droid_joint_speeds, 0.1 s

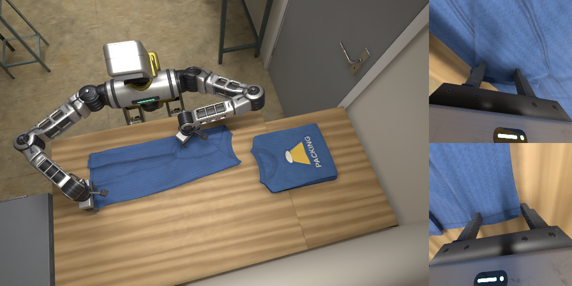R joints 91 61 -84 101 -88 96 -49, 441 -302 16, 0 1 -100, 100 0 0, 85. L joints 113 49 -102 141 -76 82 127, 265 148 21, 0 0 -100, 60 -80 0, 60. Torso joints 233. Base. Camera 770 114 1223, -36 11 -93, 24 97 3

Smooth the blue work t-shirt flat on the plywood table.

[0.00, 0.00, 0.00, 0.00, 0.00, 0.00, 0.00, 0.23, 0.00, -0.15, 0.04, 0.06, 0.02, -0.05, 0.20, 0.46, 0.000, 0.000, 0.000, 0.00]
